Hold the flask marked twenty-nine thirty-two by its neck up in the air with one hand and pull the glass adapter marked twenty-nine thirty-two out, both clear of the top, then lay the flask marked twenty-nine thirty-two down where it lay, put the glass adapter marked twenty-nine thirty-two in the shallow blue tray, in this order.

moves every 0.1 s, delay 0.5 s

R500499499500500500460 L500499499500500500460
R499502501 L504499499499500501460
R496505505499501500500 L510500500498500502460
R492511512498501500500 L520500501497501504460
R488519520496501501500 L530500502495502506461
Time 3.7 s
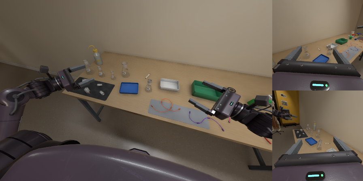C551 R571583318431507572570478568110e611594193 L437584353578507563562513422110e393603238

R484525527495502501500 L541500503492502508500
R481529532495503501500 L549500504491502510500
R479532534494504501500e502514535 L552499504491502511500
R479532534494504501500e495521537 L552499504490502511500
R482526527495503500500e492519531 L542500502492502509500
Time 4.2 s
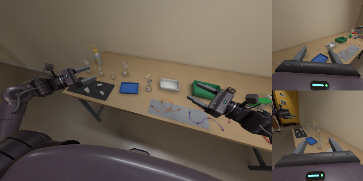C551 R567588324432509573570481568070e614594198 L446584354578515561559513421070e391602241

R488517517496502500500 L526500500495501505500
R492510509 L517498498497501503500
R493508507499501500500 L515498498498501503500
R494508509498501500500 L515499500498501503500
R495509510498501500500 L515500501497501503500e496469519
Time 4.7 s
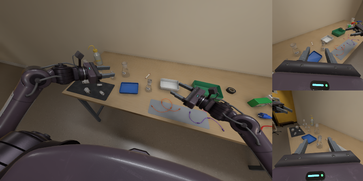C551 R556604342436516575574489566070e615601215 L472584356575540553554510416052e381586262

R495509510498501500500 L514500501497501503500e499474519
R494509509498501501500 L513499500497500503500
R493509509498501501500 L514499500497500503500e511505525
R493510510498501500500 L516499500497501503500
R493510511498501500500 L517499500497501504500
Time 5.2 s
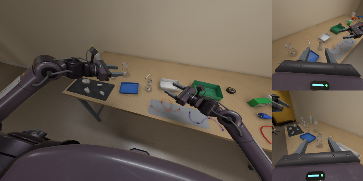C551 R553610348437519576576491565070e612605222 L481585356573547549552508415052e378571272

R493510510498501500500 L518500499497501504500
R493509510498501500500 L518499499497501504500
R490514515498501500500 L524499500495501505500
R485523523496502501500 L539499502492502508500
R482529528496502501500 L547499503491502509500e554488555
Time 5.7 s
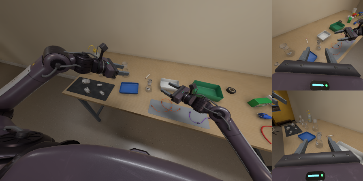C551 R549615354438521576577495564070e609609228 L489584357570554546551506414052e384573285

R483527526497502500500 L544499502493502509500e545474543
R486521518 L532498500495501508500e534471530
R490513510 L520497499496501505500e521476518
R494506504 L510497499498501502500e512486509
L503499499e504494503
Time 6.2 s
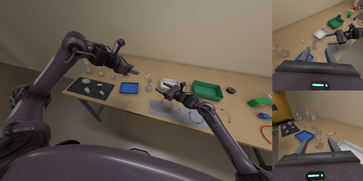C551 R542626365440525576578499562070e601613238 L507585358564567536548501412052e405575308

L501500499500500500500e501498501
Le502500501
L500499499
hold
hold
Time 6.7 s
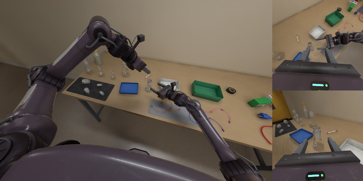C551 R537633371441526576579500561070e596615244 L517585359559575531546500411052e415565317

R500499498 L499498497
hold
hold
hold
R497500503
R492502508
